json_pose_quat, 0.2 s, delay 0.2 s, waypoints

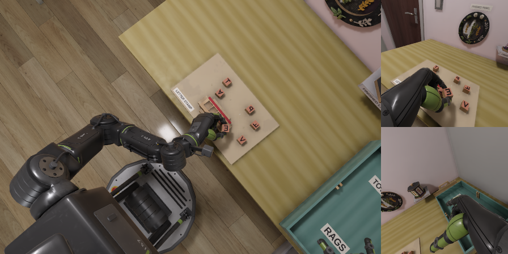R 471 -356 315, 49 67 -56, 73 -67 -15, 72, tips 15 -12 123, 16 105 124, 7 43 75, -10 40 66, -21 39 60. L 478 37 95, 50 -49 -71, -71 -71 -1, 9, tips 15 -31 124, 15 -64 125, 7 -44 63, -9 -41 57, -21 -41 52. Base. Camera 319 19 988, 9 10 -99, 75 -66 0
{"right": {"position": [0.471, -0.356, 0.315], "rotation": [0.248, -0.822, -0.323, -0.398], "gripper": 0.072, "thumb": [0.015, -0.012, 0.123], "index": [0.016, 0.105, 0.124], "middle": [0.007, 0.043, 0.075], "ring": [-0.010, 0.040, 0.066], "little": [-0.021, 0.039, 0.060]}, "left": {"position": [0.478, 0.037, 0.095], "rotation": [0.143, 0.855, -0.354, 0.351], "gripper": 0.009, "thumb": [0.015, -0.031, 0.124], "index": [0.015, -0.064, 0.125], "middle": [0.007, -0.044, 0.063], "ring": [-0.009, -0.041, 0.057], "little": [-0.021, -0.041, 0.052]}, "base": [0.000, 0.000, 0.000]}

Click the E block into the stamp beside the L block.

{"right": {"rotation": [0.248, -0.822, -0.324, -0.398], "gripper": 0.071, "index": [0.016, 0.106, 0.124], "middle": [0.006, 0.043, 0.075], "ring": [-0.010, 0.040, 0.067]}, "left": {"position": [0.485, 0.055, 0.095], "rotation": [0.194, 0.791, -0.479, 0.326], "gripper": 0.000, "thumb": [0.017, -0.049, 0.118], "index": [0.018, -0.046, 0.119], "middle": [0.007, -0.045, 0.062], "ring": [-0.010, -0.041, 0.057], "little": [-0.021, -0.042, 0.051]}}
